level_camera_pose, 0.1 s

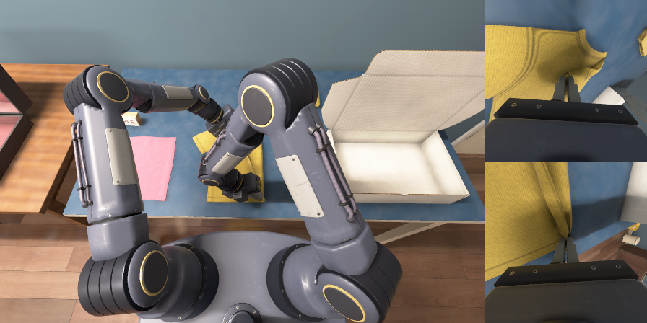R 50 712 274, 57 82 -1, 82 -57 -1, 3. L -19 708 524, 58 82 -1, 75 -52 41, 6. Base. Head 0 60. Camera 736, 0 87 49, 100 0 0
R512678319557582499582443499003 L495677381558582499575448541006 B500500500 E500500

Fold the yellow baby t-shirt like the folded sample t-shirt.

R512678319557582499582443499001 L496677381558582499575448541007
